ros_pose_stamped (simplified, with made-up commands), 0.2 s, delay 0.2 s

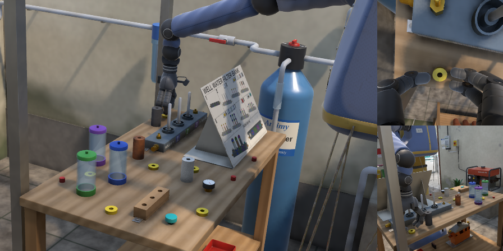R 920 -590 24, 0 1 -100, -15 99 1, 40, tips 0 -32 159, 15 31 161, -15 30 161. Base. Camera -21 1427 798, 36 -87 -35, -91 -41 8
pose: {position: {x: 0.9198, y: -0.5898, z: 0.0239}, orientation: {x: 0.074, y: -0.997, z: -0.007, w: 0.001}}
gripper: {position: 0.0398}
thumb: {thumb_x: 0.0000, thumb_y: -0.0318, thumb_z: 0.1587}
index: {index_x: 0.0152, index_y: 0.0305, index_z: 0.1606}
middle: {middle_x: -0.0152, middle_y: 0.0305, middle_z: 0.1605}
base: {forward: 0.0000, left: 0.0000, turn_left: 0.000}

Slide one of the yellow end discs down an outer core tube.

pose: {position: {x: 0.9211, y: -0.5900, z: 0.0165}, orientation: {x: 0.070, y: -0.998, z: -0.002, w: -0.001}}
gripper: {position: 0.0367}
thumb: {thumb_x: 0.0000, thumb_y: -0.0298, thumb_z: 0.1577}
index: {index_x: 0.0152, index_y: 0.0280, index_z: 0.1596}
middle: {middle_x: -0.0152, middle_y: 0.0280, middle_z: 0.1595}
base: {forward: 0.0001, left: -0.0001, turn_left: 0.000}
